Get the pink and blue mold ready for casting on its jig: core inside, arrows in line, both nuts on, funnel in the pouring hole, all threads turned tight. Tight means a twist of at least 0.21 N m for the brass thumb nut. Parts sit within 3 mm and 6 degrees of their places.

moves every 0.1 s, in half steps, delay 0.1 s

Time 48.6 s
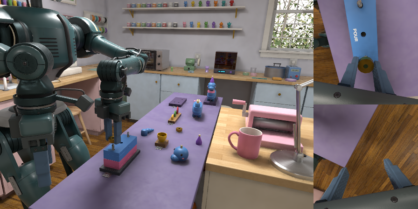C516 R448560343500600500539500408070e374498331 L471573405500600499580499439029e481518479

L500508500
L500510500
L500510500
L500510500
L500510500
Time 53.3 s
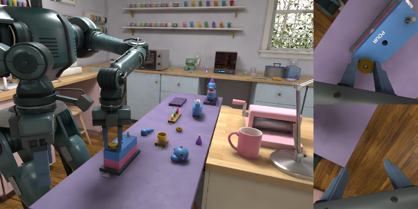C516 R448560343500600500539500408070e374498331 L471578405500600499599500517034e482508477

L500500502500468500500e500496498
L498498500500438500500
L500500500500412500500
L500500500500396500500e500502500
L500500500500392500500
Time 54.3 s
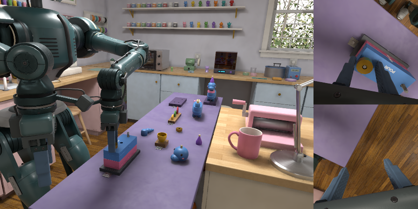C516 R448560343500600500539500408070e374498331 L471578405500600499475501597038e482509477

L498500500500390500500
L500500500500392500500e500502502
L500500500498390500500
L500500500498390500500
L500500500500390500500
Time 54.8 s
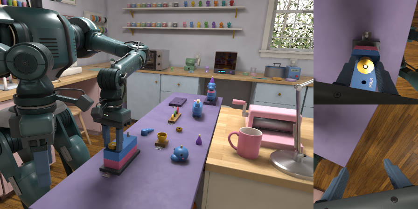C516 R448560343500600500539500408070e374498331 L471578405501600499407501538038e482511478

L500500500500390500500e498506500
L500500500500390500500
L500500500498390500500
L500500500498390502500e498512500
L500500500500390502500
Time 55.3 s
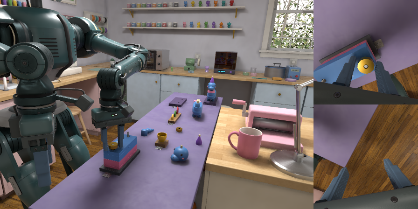C516 R448560343500600500539500408070e374498331 L471578405500600499427500432038e481514478

L500500500500392500500
L500500500500392500500e498508500
L500500500498390500500
L500500500498388500500
L500500500500390500500e496514500
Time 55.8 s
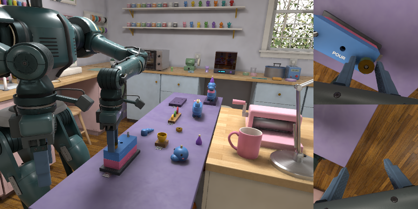C516 R448560343500600500539500408070e374498331 L471578405500600499510499401038e481517479

L500500498500394500500
L500500498500404500500
L500500500500426500483e498506502
L500500500500486500500
L500500500500548500500
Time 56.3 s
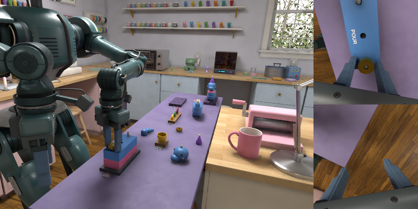C516 R448560343500600500539500408070e374498331 L471578405500600500579500439032e480520479

L498500500500588500500
L500500502500604500500
L500500502500608500492e506482500
L500500502500610500500
L500502502500612500500
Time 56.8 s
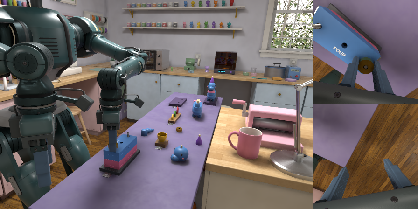C516 R448560343500600500539500408070e374498331 L471578405500600499505499400027e481517478

L498502502500612498500
L498502502502610498500e504482500
L498502502502610500500
L500502502502610500500
L500502502502612500500
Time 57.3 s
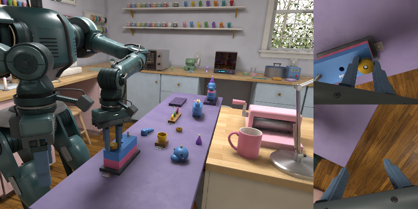C516 R448560343500600500539500408070e374498331 L471578404500600499416499445027e482514478

L500502502502610498500
L500502502502610498500e502484498
L500502504502612498500
L500502504502612498500
L500502504502610498500
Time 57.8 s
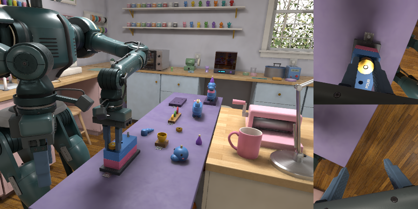C516 R448560343500600500539500408070e374498331 L471578404500600499410500544027e482511478

L500502502502610498500
L500502502502610498500e500488496
L500502504502610498500
L500502504502612498500
L500502504502612500500
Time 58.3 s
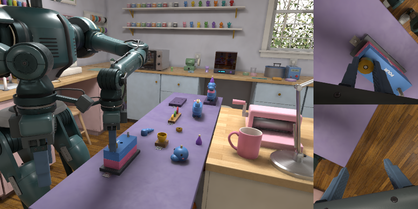C516 R448560343500600500539500408070e374498331 L471578404500600499492501600027e482509477

L500502504502610500500e500492496
L500502504502610500500
L500502504502610500500
L500502504502608498500
L500502504502598498500e500492498
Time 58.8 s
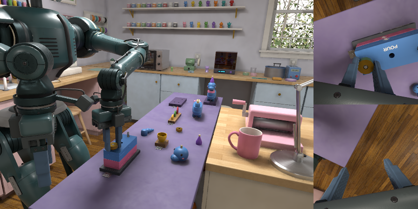C516 R448560343500600500539500408070e374498331 L471578404500600499582501558027e482508477

L500502504502580498500
L500502504502546500500
L500502504502516500500
hold
hold
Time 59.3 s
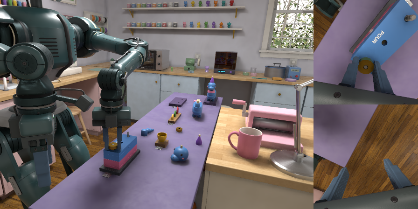C516 R448560343500600500539500408070e374498331 L471578404500600499599500513027e482507477

L500500500500500500500
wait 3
L500502502502466500511
L500502502502432500500
L500500502500410500500
L500500502500398500500e500502500
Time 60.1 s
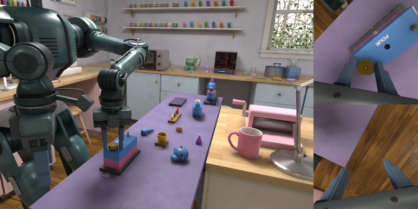C516 R448560343500600500539500408070e374498331 L471579405500600500593500537038e482508477

L500500500500390500500
L500500498500390498500
L500502500500390498500e500504502
L500500500498390500500
L500498500498390500500
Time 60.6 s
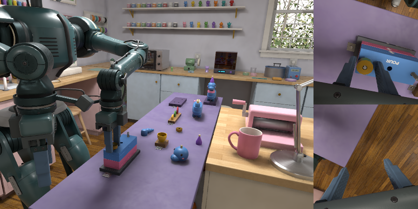C516 R448560343500600500539500408070e374498331 L471579405501600500519500598038e482509477

L500500500500388500500e498506498
L500500500500388500500
L498500500500390500500
L500500500498390500500e500506502
L500500498498388500500
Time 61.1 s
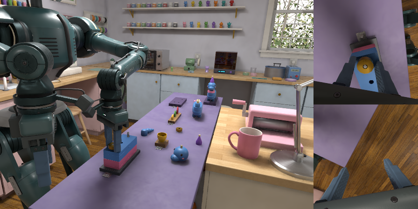C516 R448560343500600500539500408070e374498331 L471579405500600500425500566038e482512478

L500500500500390500500
L500500500500390502500e498508500
L500500500498390500500
L500500500498390500500
L500500500500390500500e498510500
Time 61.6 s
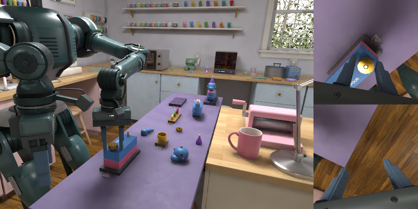C516 R448560343500600500539500408070e374498331 L471579405500600499405500469038e481514478

L500500500500390500500
L500500500500390500500
L500500500498388502500e498510502
L500500500498388500500
L500500500500390500500
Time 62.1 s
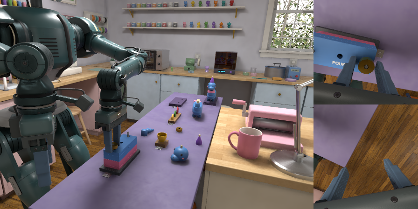C516 R448560343500600500539500408070e374498331 L471579405500600500478500402038e481517478

L500500500500390500500
L500498498498392500500e498510502
L498500500498404500500
L502500500500426500483
L500500500500486500500
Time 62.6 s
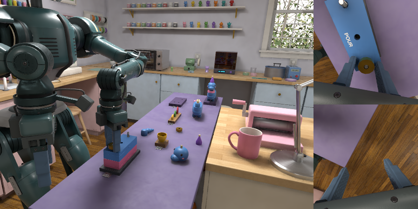C516 R448560343500600500539500408070e374498331 L471579405500600499570499429038e480521479

L500500500500548500500
L498500500500586500500
L500500502500604500500e506482496
L500502502502610500492
L500502502502610500500
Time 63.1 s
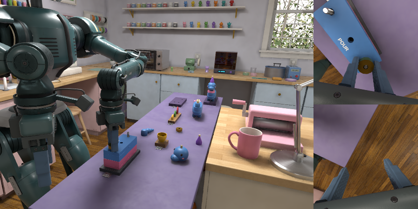C516 R448560343500600500539500408070e374498331 L471579405500600499535499406027e480519479

L500502502502612500500e504484498
L500502502502612498500
L500502502502610498500
L500502502502610500500
L500502502502610500500e502486498
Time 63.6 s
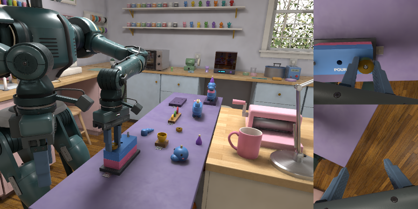C516 R448560343500600500539500408070e374498331 L471579405500600499429499429027e481515478

L500502502502610498500
L500502502502612498500
L500502502502612498500
L500502502502610498500e502484498
L500502502502610498500
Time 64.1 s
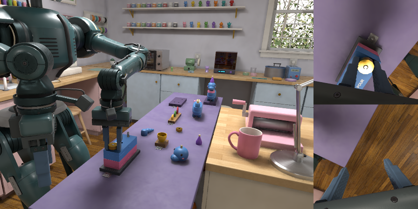C516 R448560343500600500539500408070e374498331 L471579404500600499401500515027e482513478

L500502502502610498500
L500502502500610498500
L500502502500612500500
L500502502502612500500e500490498
L500502502502610498500
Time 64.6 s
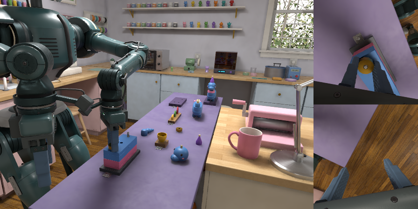C516 R448560343500600500539500408070e374498331 L471579404500600499462501592027e482511477

L500502504502610498500
L500504504502612500500
L500504504502612500500e500492496
L500504504502610500500
L500504504502608500500
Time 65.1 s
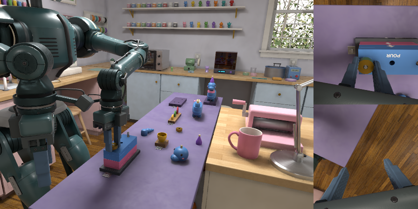C516 R448560343500600500539500408070e374498331 L471579404500600499561501580027e482509477

L500504504502596498500
L500504504502580498500e500494498
L500504504502548498500
hold
hold
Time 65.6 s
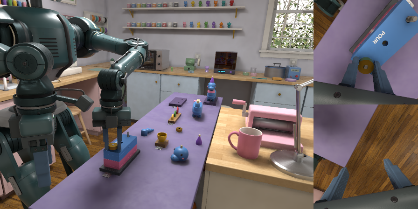C516 R448560343500600500539500408070e374498331 L471579404500600499599500514027e482507477

hold
L500500500500500500500
hold
hold
hold
L500500500500500500500
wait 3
L500502502502466500511
L500502502502432500500
L500502502500408500500
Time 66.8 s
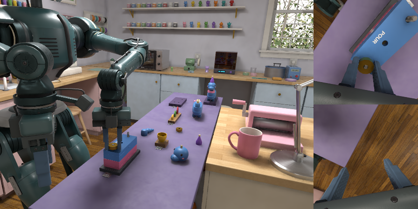C516 R448560343500600500539500408070e374498331 L471579404500600499596500529027e482508477

L500502502500396500500e500502500
L500502502500392500500
L500502502500390500500
L500500500500390500500
L500500498498388500500e500502500
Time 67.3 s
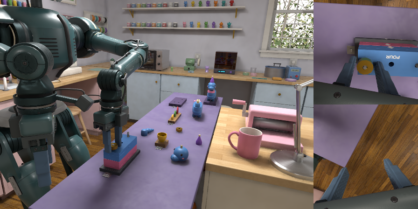C516 R448560343500600500539500408070e374498331 L471579405500600500539500592038e482509477

L500500500498388500500
L500500500500390500500
L498500500500390500500
L498500500500390500500e500502502
L500500500498390500500
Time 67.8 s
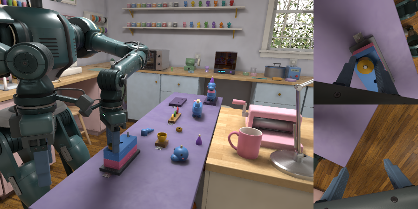C516 R448560343500600500539500408070e374498331 L471579405501600500440501580038e482512477

L500500498498390500500
L500500500500390502500
L502500500500390502500e498506500
L500500500500390500500
L500500500500390500500
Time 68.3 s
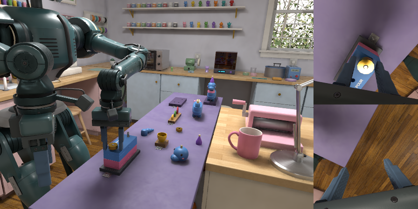C516 R448560343500600500539500408070e374498331 L471579405500600499401500489038e482513478

L500500500500390500500
L500500500500388500500e498510502
L500500500498388500500
L500500500498390500500e500508502
L500500500500390500500
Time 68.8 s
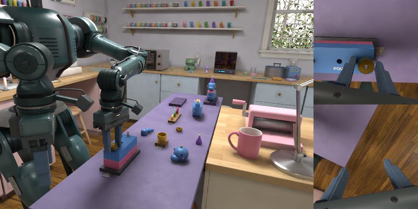C516 R448560343500600500539500408070e374498331 L471579405500600499469499405038e481517479

L500498500500390500500
L500500500498390500500
L500500500498392500500e496514502
L500500500500402500500
L500500498500426500483
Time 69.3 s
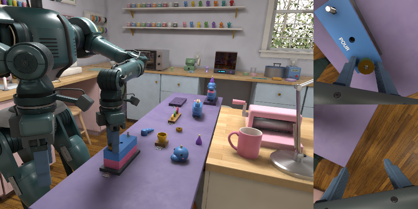C516 R448560343500600500539500408070e374498331 L471579405500600499557499418038e480520479

L500500500500486500500
L500500500500548500500e504488500
L500500500500586500500
L500500500500604500500
L500500502502610500500
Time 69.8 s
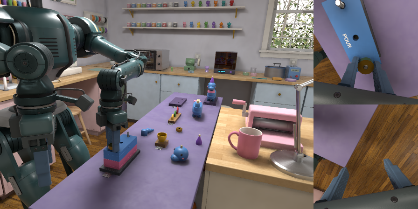C516 R448560343500600500539500408070e374498331 L471579405500600499554499416028e480520479

L500500502502612500490e506480500
L500502502502612500500
L500502502500610500500
L500502502500610500500
L500502502502610498500e502486496
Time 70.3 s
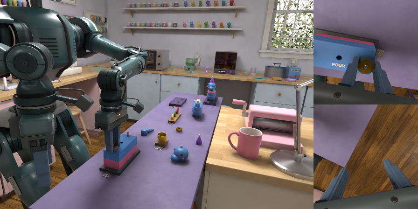C516 R448560343500600500539500408070e374498331 L471579405500600499455499411028e481516478

L500502502502610498500
L500502502502610498500
L500502502502612498500e502486498
L500502502502612498500
L500502502502610498500
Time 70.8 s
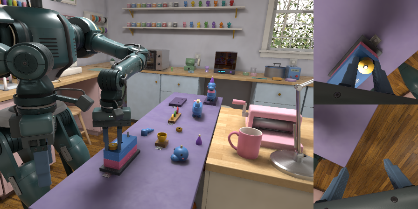C516 R448560343500600500539500408070e374498331 L471579405500600499400500494027e482513478

L500502502502610498500
L500502502502612498500e500488496
L498502502502612498500
L498502502500610500500
L498502502500610500500
